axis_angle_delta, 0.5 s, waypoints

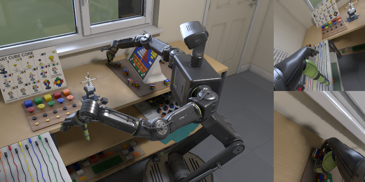R 401 -795 30, 0 1 -100, 21 -98 -1, 19, tips 16 22 107, 17 68 107, 6 44 73, -10 40 65, -21 39 59. L 652 253 271, 0 -1 -100, -67 74 -1, 96, tips 15 12 123, 21 -106 124, 4 -106 125, -13 -107 122, -28 -104 102. Base. Camera 582 1102 1086, -18 -80 -58, -98 20 3

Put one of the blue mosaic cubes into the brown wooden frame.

right position: 0.7 1.5 8.2; rotation: 0.01 0.01 1.00 3.1; gripper: 0.3; thumb: 0.1 1.0 -0.3; index: 0.2 -1.1 -0.4; middle: 0.0 0.0 -0.6; ring: 0.0 0.0 -0.6; little: 0.1 0.0 -0.4
base: 0.0 0.0 0.0
